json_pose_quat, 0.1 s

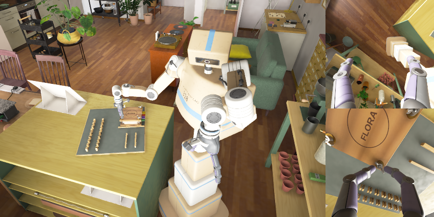R 368 -545 105, 0 0 -100, 3 100 0, 19, tips 0 -18 146, 0 17 146. L 339 424 615, 0 0 -100, 0 -100 0, 126, tips 0 75 146, 0 -74 147. Base. Camera 677 783 1241, -35 -69 -63, -89 46 -1
{"right": {"position": [0.368, -0.545, 0.105], "rotation": [0.002, -0.013, -1.000, -0.002], "gripper": 0.019, "thumb": [0.000, -0.018, 0.146], "index": [0.000, 0.017, 0.146]}, "left": {"position": [0.339, 0.424, 0.615], "rotation": [0.000, 1.000, 0.000, -0.001], "gripper": 0.126, "thumb": [0.000, 0.075, 0.146], "index": [0.000, -0.074, 0.147]}, "base": [0.000, 0.000, 0.000]}

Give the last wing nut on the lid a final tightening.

{"right": {"position": [0.368, -0.546, 0.095], "rotation": [0.000, -0.009, -1.000, -0.002], "index": [0.000, 0.017, 0.147]}}
